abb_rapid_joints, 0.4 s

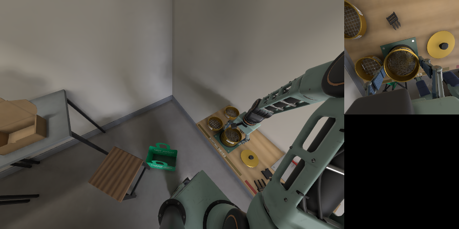R joints -25 39 -3 114 5 27 25, 439 168 896, 0 1 -100, -13 -99 -1, 103. Torso joints 440. Base. Camera -35 189 1563, 35 42 -84, 77 -64 0
MoveAbsJ [-24.6,39.0,-2.9,114.3,4.6,26.5,25.4], vmax, fine, tool0;
g_MoveTo 103.0;
Set_torso [439.6];
Set_base [0.0,0.0,0.0];

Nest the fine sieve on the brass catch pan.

MoveAbsJ [-24.5,40.4,-2.8,114.2,4.6,25.3,25.4], vmax, fine, tool0;
g_MoveTo 93.2;
Set_base [0.0,-0.1,0.0];
